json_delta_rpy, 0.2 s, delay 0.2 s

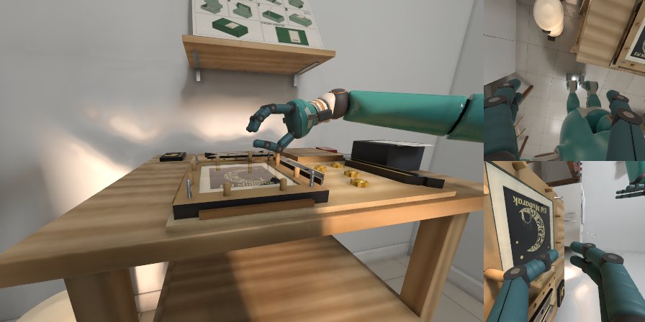R 492 -196 903, -1 95 -31, 1 31 95, 17, tips 0 -18 146, 12 17 147, -12 16 146. L 359 192 1070, 0 0 -100, 0 -100 0, 126, tips 0 75 145, 12 -74 147, -12 -74 147. Base. Camera 178 -35 926, 91 -36 -22, -37 -93 0

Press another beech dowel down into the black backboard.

{"right": {"position": {"x": 0.0, "y": -0.7, "z": -9.7}}}
